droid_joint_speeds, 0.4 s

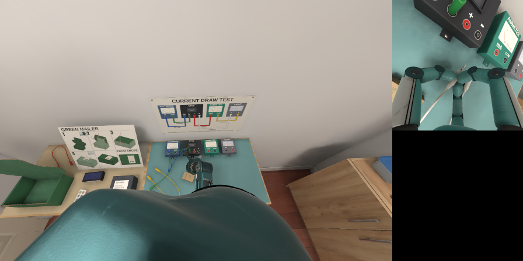R joints -29 -10 106 29 -76 70, 375 188 33, 52 7 -85, 53 -81 26, 8, tips 0 -13 136, 6 4 133, -13 8 135. Torso joints 762. Base. Head 31 54. Camera 92 38 847, 50 30 -81, 52 -85 0

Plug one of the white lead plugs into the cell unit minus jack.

[0.01, 0.08, 0.32, 0.00, -0.35, 0.21, 1.00, 0.000, 0.000, 0.000, -0.001, -0.001, 0.002, 0.001, -0.003, -0.001, 0.000, 0.000, 0.000, 0.000, 0.00, 0.00]
